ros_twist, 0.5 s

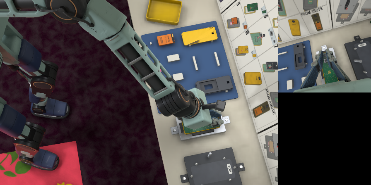R 756 -68 866, 47 19 -86, 37 -93 0, 14. Camera 654 -508 2194, -10 34 -94, 98 18 -4

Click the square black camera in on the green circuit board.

twist: {linear: {x: 0.002, y: 0.001, z: 0.014}, angular: {x: -0.01, y: 0.02, z: 0.02}}
gripper: {position: 0.000}
